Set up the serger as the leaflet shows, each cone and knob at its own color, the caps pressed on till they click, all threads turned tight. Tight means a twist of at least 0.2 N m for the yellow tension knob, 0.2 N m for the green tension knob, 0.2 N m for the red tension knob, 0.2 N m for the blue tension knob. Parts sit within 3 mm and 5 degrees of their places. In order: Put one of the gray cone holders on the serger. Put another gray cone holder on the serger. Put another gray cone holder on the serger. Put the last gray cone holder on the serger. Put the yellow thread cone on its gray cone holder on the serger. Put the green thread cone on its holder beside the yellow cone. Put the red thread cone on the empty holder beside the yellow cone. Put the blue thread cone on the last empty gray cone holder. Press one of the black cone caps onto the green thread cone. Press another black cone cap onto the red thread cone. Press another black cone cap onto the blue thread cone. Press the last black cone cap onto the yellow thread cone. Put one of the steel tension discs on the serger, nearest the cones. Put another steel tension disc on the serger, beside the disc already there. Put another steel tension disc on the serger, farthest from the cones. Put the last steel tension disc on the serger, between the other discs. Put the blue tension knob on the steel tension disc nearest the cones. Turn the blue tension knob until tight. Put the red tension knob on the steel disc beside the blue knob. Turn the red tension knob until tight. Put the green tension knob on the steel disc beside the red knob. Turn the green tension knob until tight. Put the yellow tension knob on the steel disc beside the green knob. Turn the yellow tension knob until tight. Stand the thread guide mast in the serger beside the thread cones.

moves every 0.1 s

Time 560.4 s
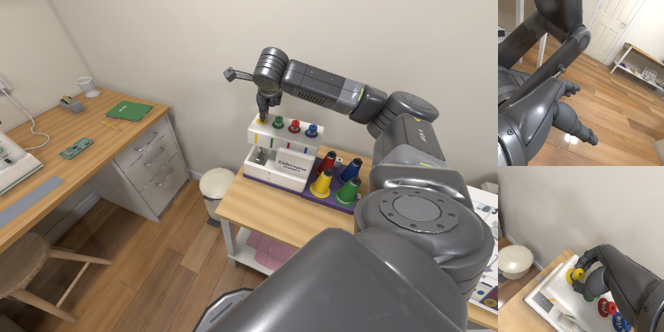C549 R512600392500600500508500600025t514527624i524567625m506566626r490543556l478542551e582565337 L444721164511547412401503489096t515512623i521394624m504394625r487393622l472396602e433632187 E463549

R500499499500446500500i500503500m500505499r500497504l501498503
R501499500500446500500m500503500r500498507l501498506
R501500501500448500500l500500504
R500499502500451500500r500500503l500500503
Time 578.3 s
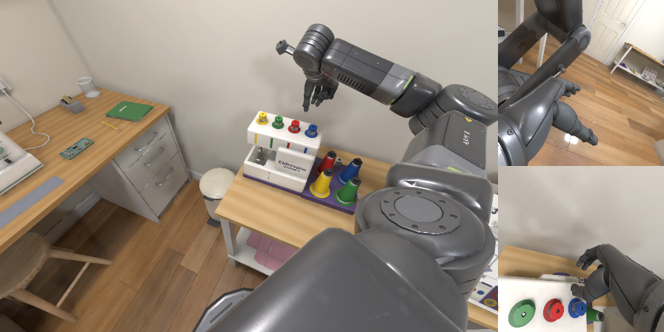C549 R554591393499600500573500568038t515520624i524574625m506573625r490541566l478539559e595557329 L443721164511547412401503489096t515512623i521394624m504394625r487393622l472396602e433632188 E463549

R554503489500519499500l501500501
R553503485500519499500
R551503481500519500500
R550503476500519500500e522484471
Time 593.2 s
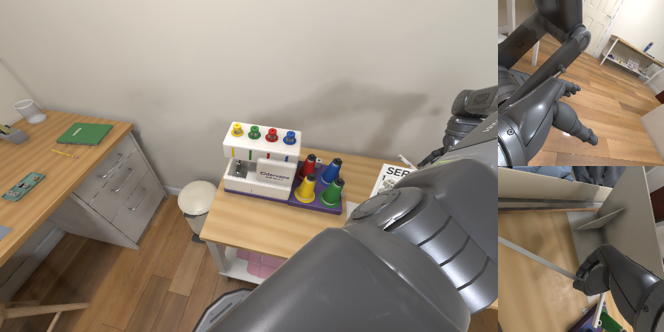C549 R648625355473594521536531412005t512529626i518548620m505550619r490538559l479537555e607537312 L443721165511547412401503489096t515512623i521394624m504394625r487393622l472396602e432632187 E463549

R498475503496480505500t500519495i501495498m500499500
R498475504496480505500m500499500
R498476504495480505500t504518495
R497476504495481505500
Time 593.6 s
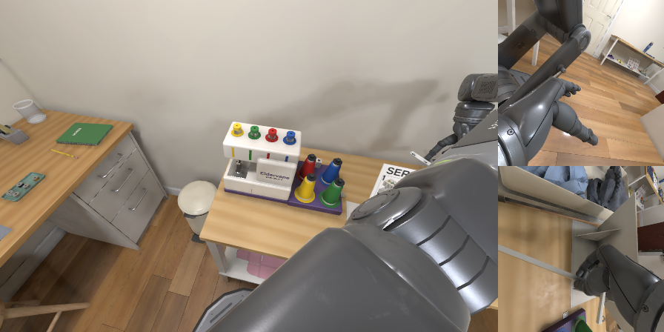C549 R647616355462592506557529423005t511530625i518549621m505551620r490538559l479537555e607535312 L443721165511547412401503489096t515512623i521394624m504394625r487393622l472396602e432632187 E463549

R496477504495481504500
R497477505495480504500
R496477505494480503500
R496478505494480503500
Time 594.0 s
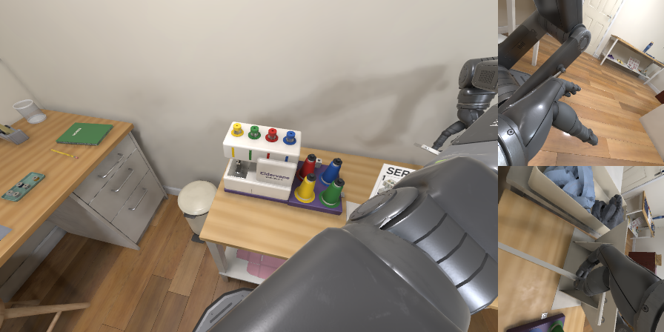C549 R646607356458590489574527438005t512531625i518549621m505551620r490538559l479537555e606535313 L443721165511547412401503489096t515512623i521394624m504394625r487393622l472396602e432632187 E463549

R495479505494480502500
R495479506494480503500
R494479506494480502500
R494479506494480502500
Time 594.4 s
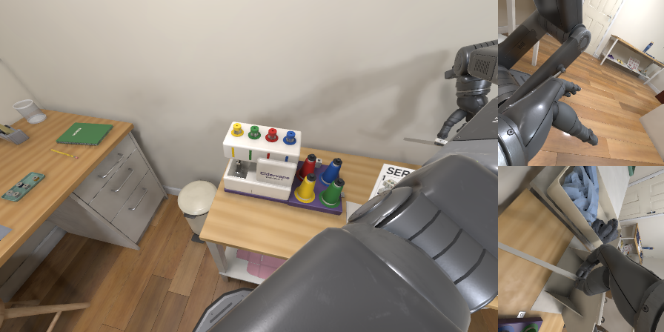C549 R645599358461587470588525459005t512531625i518549621m505551620r490538559l479537555e604534315 L443721164511547412401503489096t515512623i521394624m504394625r487393622l472396602e432632187 E463549

R493479506494480501500
R493480506493480500500
R492480507493480500500
R491481507493480500500
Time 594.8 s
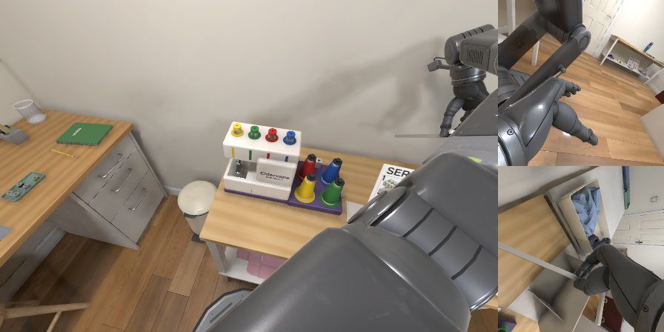C549 R643592360471583452596523482005t512531625i518549621m505551620r490538559l479537555e602530316 L443721164511547412401503489096t515512623i521394624m504394625r487393622l472396602e432632187 E463549

R490481508494480500500
R490481508494480499500e492484502
R489482509494480498500
R488483509494481498500
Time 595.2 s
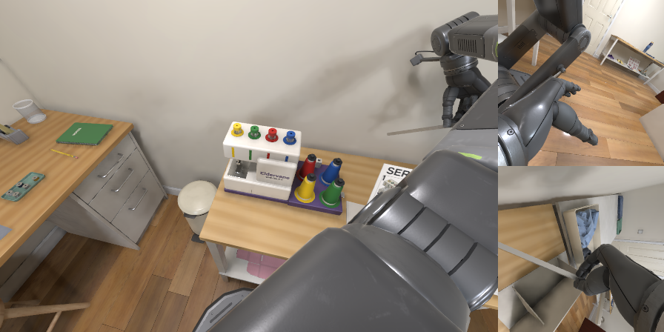C549 R640585362487579440598521507005t512531625i518549621m505551620r490538559l479537555e599524316 L443721164511547412401503489096t515512623i521394624m504394625r487393622l472396602e432632187 E463549

R487484510494481498500
R486485510494480497500
R485487511494480497500
R483489512494480497500
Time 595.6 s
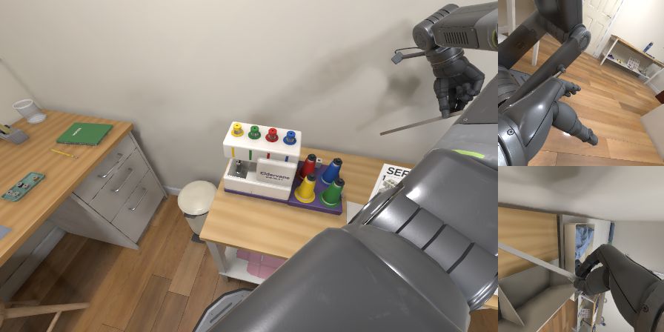C549 R636579366507573432593519531005t512531625i518549621m505551620r490538559l479537555e596518316 L443721164511547412401503489096t515512623i521394624m504394625r487393622l472396602e432632187 E463549

R483492513495480497500
R482495513495480496500
R482497513495480495500
R481499513495480495500e491489501
